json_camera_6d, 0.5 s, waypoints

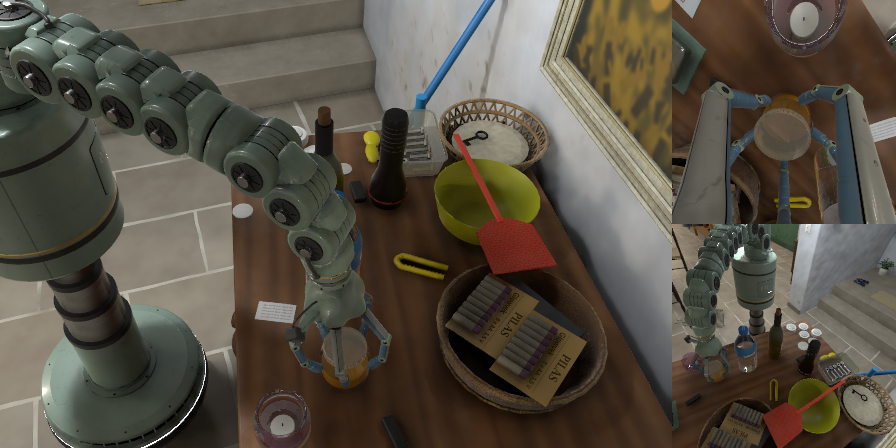R 15 216 954, 11 73 67, 1 -67 74, 76, tips 0 -42 191, 42 -14 191, 27 37 191, -26 36 191, -41 -13 191. Camera 902, 2 -68 -73
{"arm": {"position": [0.015, 0.216, 0.954], "rotation": [-0.994, 0.079, 0.080, 0.006, -0.674, 0.739], "gripper": 0.076, "thumb": [0.000, -0.042, 0.191], "index": [0.042, -0.014, 0.191], "middle": [0.027, 0.037, 0.191], "ring": [-0.026, 0.036, 0.191], "little": [-0.041, -0.013, 0.191]}}

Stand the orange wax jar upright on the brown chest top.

{"arm": {"position": [0.014, 0.222, 0.960], "rotation": [-0.993, 0.088, 0.077, -0.002, -0.673, 0.740], "gripper": 0.061, "thumb": [0.000, -0.009, 0.181], "index": [-0.007, 0.009, 0.171], "middle": [-0.009, -0.008, 0.170], "ring": [0.010, -0.007, 0.170], "little": [0.005, 0.009, 0.173]}}
